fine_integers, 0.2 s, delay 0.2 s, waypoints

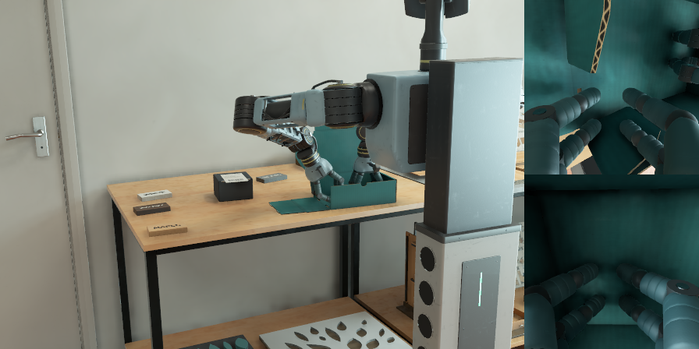R 517 -85 16, 5 -2 -100, 7 100 -2, 16, tips 19 -20 129, 19 13 128, -19 15 130, -19 -15 130. L 472 58 39, -5 -51 -86, -5 -86 51, 20, tips 19 18 131, 19 -18 131, -19 -19 132, -19 17 131. Base. Camera -1174 868 545, 92 -32 -23, -33 -94 -3
51664,-8479,1613,1072,30852,-290,1630,1861,-1990,12870,1857,1261,12795,-1857,1487,12965,-1857,-1483,12958,47232,5756,3888,26046,-844,-442,2003,1855,1794,13132,1857,-1830,13124,-1857,-1886,13152,-1857,1670,13096,0,0,0

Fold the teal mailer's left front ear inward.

51653,-8403,206,1161,30688,-105,1668,1861,-1701,12971,1857,1449,12894,-1857,1540,12965,-1857,-1452,12863,48201,9698,4401,26078,-822,-430,2116,1868,1866,13159,1857,-1835,13119,-1857,-1877,13140,-1857,2073,13155,-6,11,7
